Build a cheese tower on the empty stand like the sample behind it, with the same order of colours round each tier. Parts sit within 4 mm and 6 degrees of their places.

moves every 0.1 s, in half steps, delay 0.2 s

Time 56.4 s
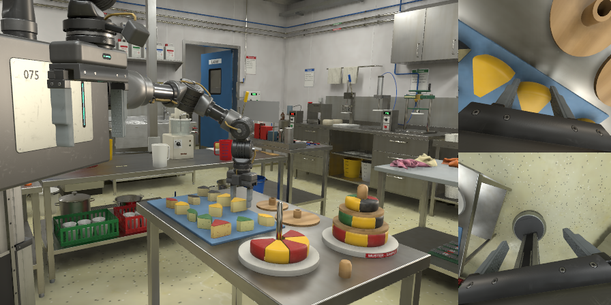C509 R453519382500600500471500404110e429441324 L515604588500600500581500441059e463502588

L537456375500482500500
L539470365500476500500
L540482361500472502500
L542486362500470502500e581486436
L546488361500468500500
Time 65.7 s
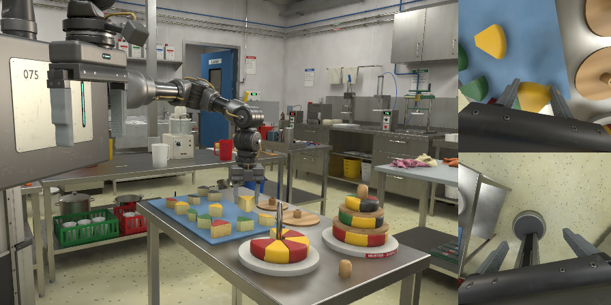C509 R452519382500600500471500404110e429441324 L518593554500600501599500513059e470500584

L497490389498412500500
L490492385500412500500
L480490383500416502500
L473492380500420502500e559492433
Re500500502 L467490378498428500500e561484425
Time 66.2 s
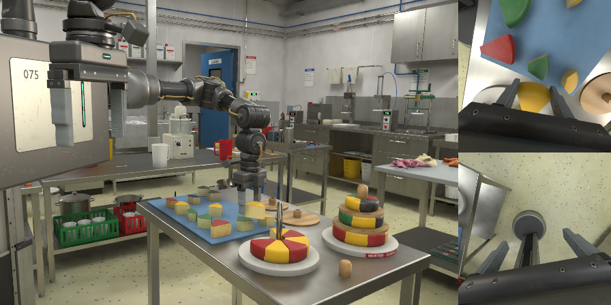C509 R452519382500600500471500404110e429441324 L518591527501600501564499577059e484500573

L466492380498438500500e558486420
L474500392500460500500
L488506412500480500500
L504510442
L513512470
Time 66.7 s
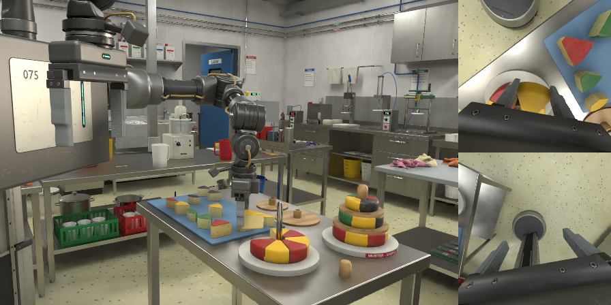C509 R452519382500600500471500404110e429441324 L512590499500600501521499598059e498498555

L512508490
hold
hold
hold
hold
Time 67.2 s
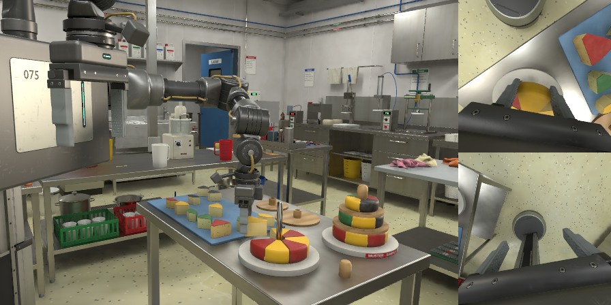C509 R452519382500600500471500404110e429441324 L514592493500600500519500598059e503500547

L502518500
L504540501
L506552499
L506550499
L504538499
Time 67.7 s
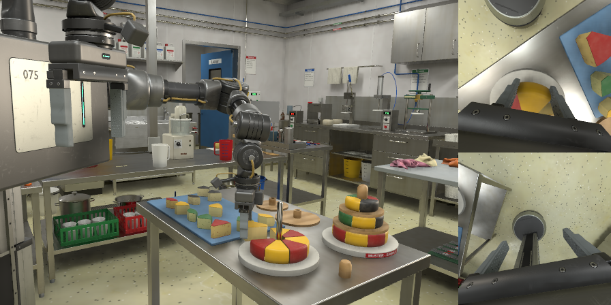C509 R452519382500600500471500404110e429441324 L514597493500600500519500598059e503502547

L502524498500500500514
L502510498
hold
hold
L496500501
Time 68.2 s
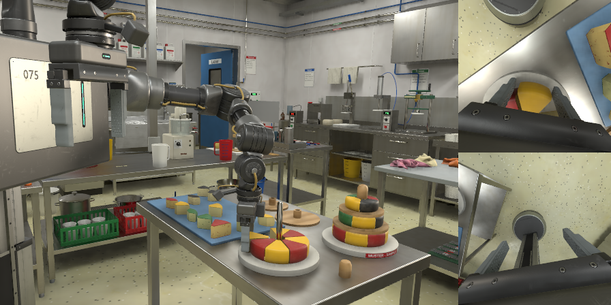C509 R452519382500600500471500404110e429441324 L515604493500600500520500598073e503507545

L481498504e496496511
L466498507e495494513
L470498506
hold
L498498502
L500500500500500500460
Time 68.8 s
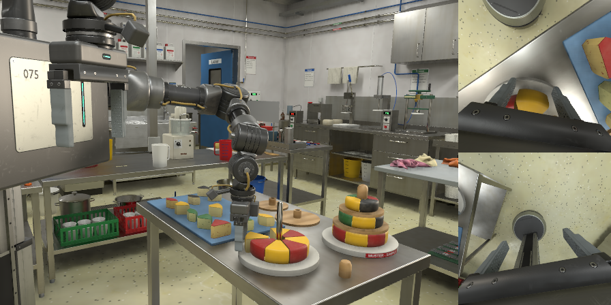C509 R452519382500600500471500404110e429441324 L511604494500600500519500598073e502507546

L500500500500500500460
L500500500500500500460
L500498500500500500473
hold
hold
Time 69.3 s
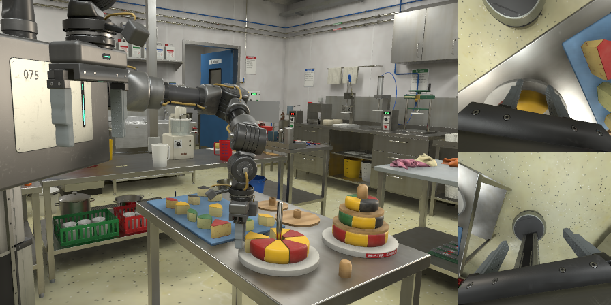C509 R452519382500600500471500404110e429441324 L510604494500600500519500598039e502507547

hold
L511500498
L519500496
L522500494
L519500496
hold
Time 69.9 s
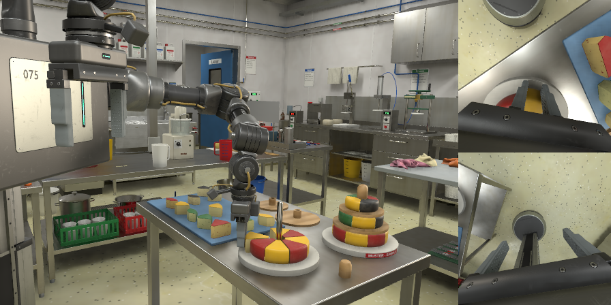C509 R452519382500600500471500404110e429441324 L512604493500600500520500598026e503507546

hold
hold
L491488504500506500500
L481474510500516500500
L474458525498542500500
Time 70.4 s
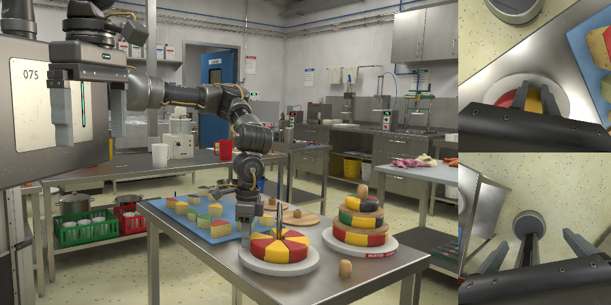C509 R452519382500600500471500404110e429441324 L514604493500600500520500598026e503507545

L471454541500568500500
L473456551500584500500e475464550
L475464550500590500500
L479470549500594502500
L482478545502594502500
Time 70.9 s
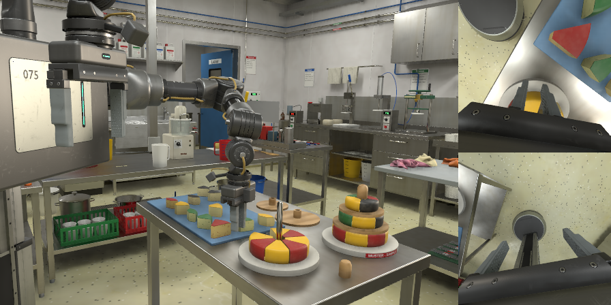C509 R452519382500600500471500404110e429441324 L508594501501600500562500578026e499501554

L484484546502594500500
L484492546500594500540
L484496548500594500500e466494542
L483498550500594500500e464494543
L482500553500592500500e460498545
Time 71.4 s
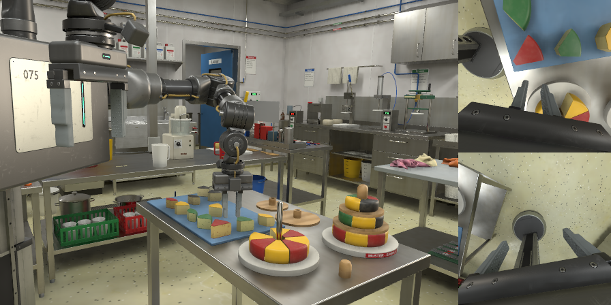C509 R452519382500600500471500404110e429441324 L504590512500600500599500511031e491497565

L480504555500582500500e455504546
L480516553500558500500
L484526546500534500500
L490530528500514500500
L497526512
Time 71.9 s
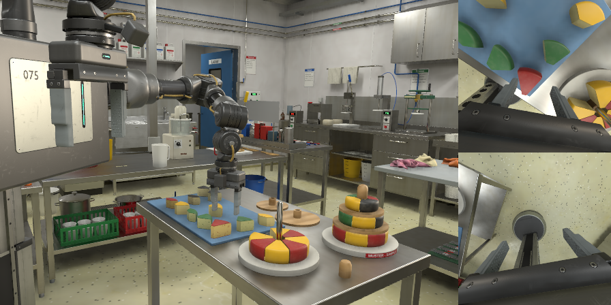C509 R452519382500600500471500404110e429441324 L499592525500600500586500449066e481498576

L500516500
hold
hold
hold
L500522500
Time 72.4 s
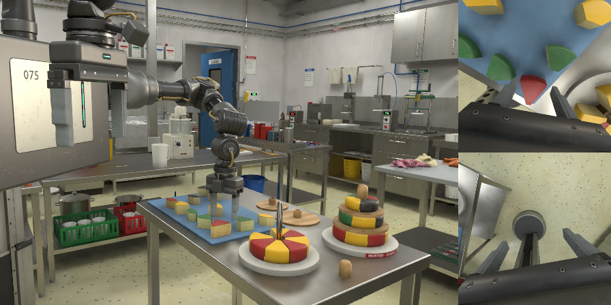C509 R452519382500600500471500404110e429441324 L498596527500600500584500446066e478500578

L500544500500498500500
L500554498
L500546498500498498489
L498526500
L498510502500500500500
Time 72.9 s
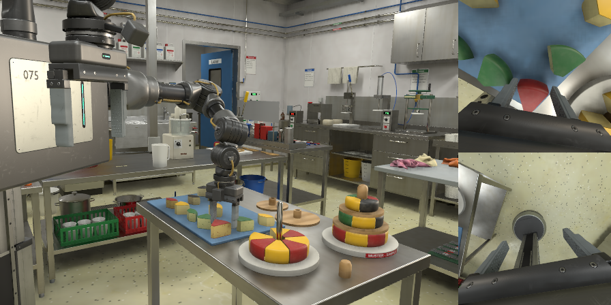C509 R452519382500600500471500404110e429441324 L499604527500600500584500446066e480503576

hold
L500498498
L505482495500496500500
L513462488500486500500
L530446474500460500500e520472484
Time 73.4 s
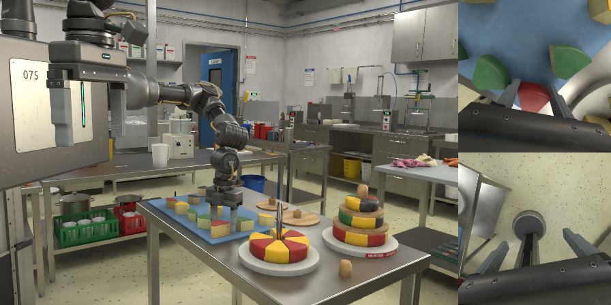C509 R452519382500600500471500404110e429441324 L498606527500600500585500447057e480505576

L544442458500434500500e536468467
L555448453500414500500
L559458453500406500500
L562468460500404500500
L561476466500408500500
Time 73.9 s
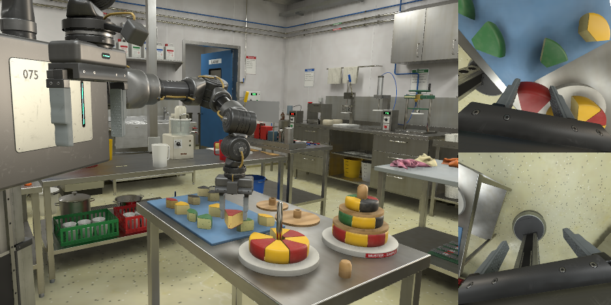C509 R452519382500600500471500404110e429441324 L508594519500600500600500491057e486499571

L557490465500422500500
L550504460500440500500e535500450
L534512464500466500500e528502457
L522510472500486500500
L509506488
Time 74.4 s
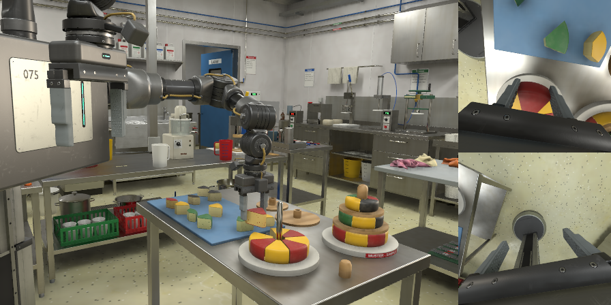C509 R452519382500600500471500404110e429441324 L521591510500600500585500553057e495498560

L503500495
hold
hold
L500500500
L500510498
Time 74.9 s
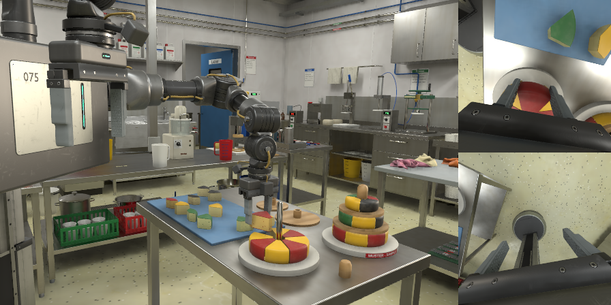C509 R452519382500600500471500404110e429441324 L523592508500600500583500556057e497498556

L502530498
L503546497
L503552495
L503544495
L501530496
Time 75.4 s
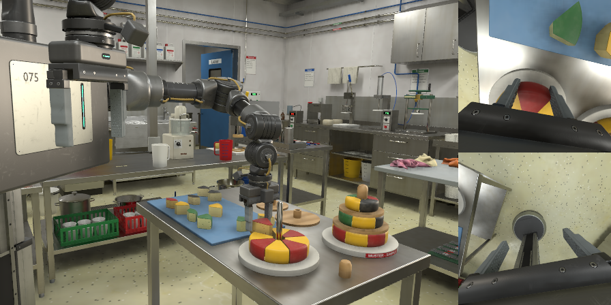C509 R452519382500600500471500404110e429442324 L524599507500600500583500555057e498501555

L500516498500500500516
hold
hold
hold
hold
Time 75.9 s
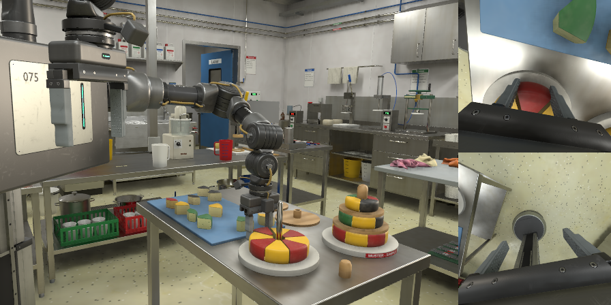C509 R452519382500600500471500404110e429441324 L524604507500600500583500555065e499505553

hold
L494498509
L485498523
L482498529500500500460
L488498518500500500460
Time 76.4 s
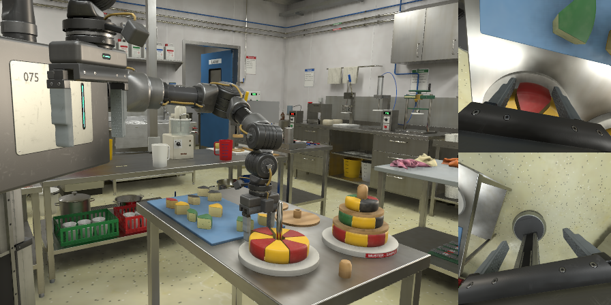C509 R452519382500600500471500404110e429442324 L524604508500600500583500555073e499505553

L496498507500500500460
L500500500500500500462
L500500498
hold
hold
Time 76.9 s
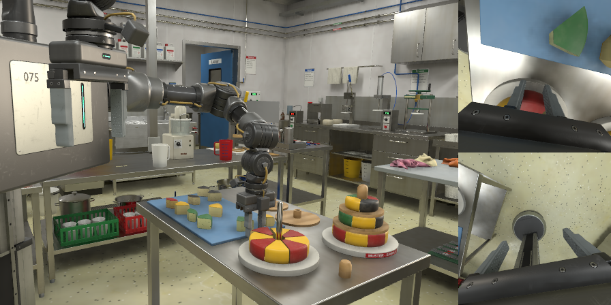C509 R452519382500600500471500404110e429442324 L522604511500600500583500556028e496505557

hold
L503500495
L507500485
L510500480
L512500482
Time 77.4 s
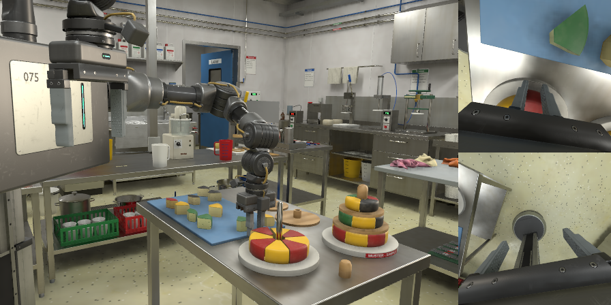C509 R452519382500600500471500404110e429442324 L522604510500600500583500556026e497505557

L511500488
hold
hold
L500500498
hold
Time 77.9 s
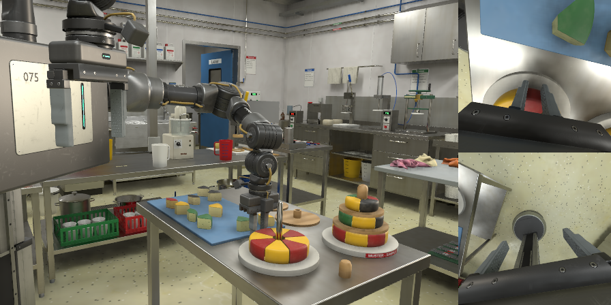C509 R452519382500600500471500404110e429442324 L524604507500600500583500556026e499505554

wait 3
L497490516
L499478535502504500500
L521468566505516503500e486470526
L548468592511530504500e495466513
L573470606519544508500
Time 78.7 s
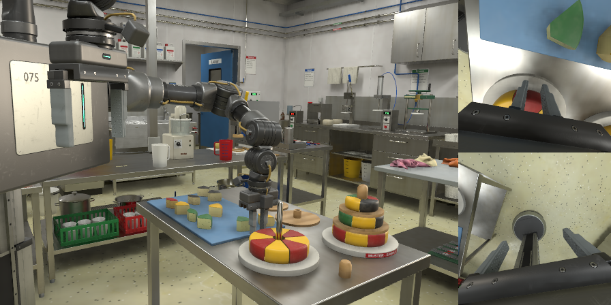C509 R452519382500600500471500404110e429442324 L524601511500600501584500554026e497504556

L583476608523554509500
L588480607527562508500
L587480609530564504524
L585480610529564500500
L584482614527560498500
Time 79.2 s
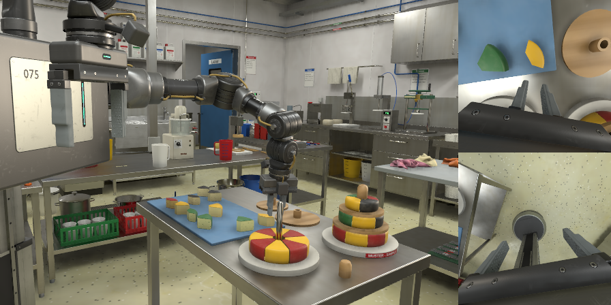C509 R453519382500600500471500404110e429441324 L542595537497598518599500516026e499498554

L582486614524550495500
L579494609520540494500e503524497
L565510590513524497500e504548491
Re496504501 L545524565e508554483
L525530536
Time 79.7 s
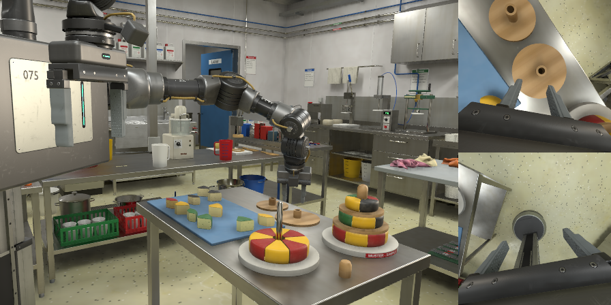C509 R452519382500600500471500404110e429441324 L561592563509593535597500474050e501498549

L509528514
L502522500
hold
hold
hold
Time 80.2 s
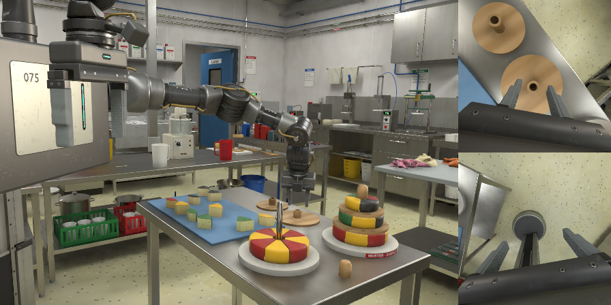C509 R452519382500600500471500404110e428442324 L565598570510593536596500472050e503507546

L498520498
L498540498
L498548498
L500540498500500500473
L500524498
L498510500
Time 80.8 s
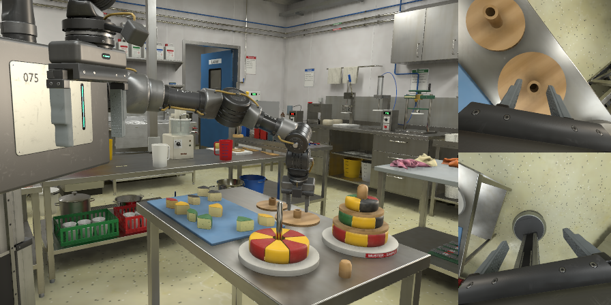C509 R452519382500600500471500404110e428442324 L565604570510593536596500472050e503512544

hold
hold
hold
L500496498500500500495
L497480493
L493460484
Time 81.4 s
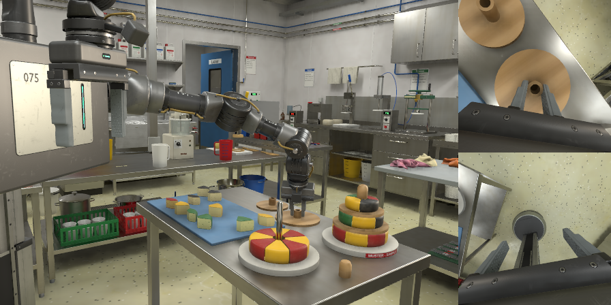C509 R452519382500600500471500404110e428442324 L565607570510593536596500472028e504514542

L483438457
L472422429
L465414405
L461416395500500500500e497436505
L460422391e505432485
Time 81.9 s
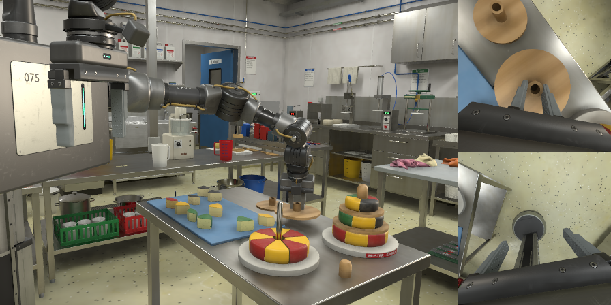C509 R452519382500600500471500404110e428442324 L562597562511593536596500472028e502505548

L458424389e511424466
L456426388500500502500e512418453
L456426388e510412443
L457426386e510408426
L457426386e505408417
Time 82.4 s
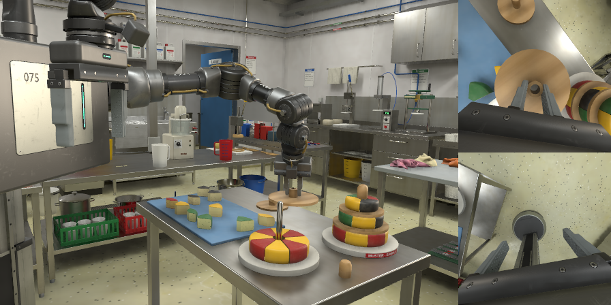C509 R452519382500600500471500404110e429442324 L553578536511593536596499471028e503488544

L455430384e500414412
L456436382e496420405
L455454384e496438405
L458474391
L466508413
